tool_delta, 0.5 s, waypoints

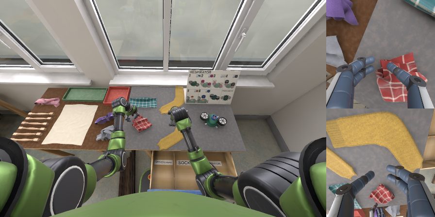R 62 769 382, -14 99 1, -6 0 -100, 27, tips 0 -22 146, 12 21 147, -12 21 147. L -254 848 444, -16 99 -6, 91 17 39, 27, tips 0 23 145, 12 -21 147, -12 -21 146. Base. Head 0 57. Camera 1651, 0 84 54, 100 0 0

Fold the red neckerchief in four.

R500500500500500500501t500499500i500500500m500501499 L506503464490496473501t500500500i500500500m500500500 B500500500
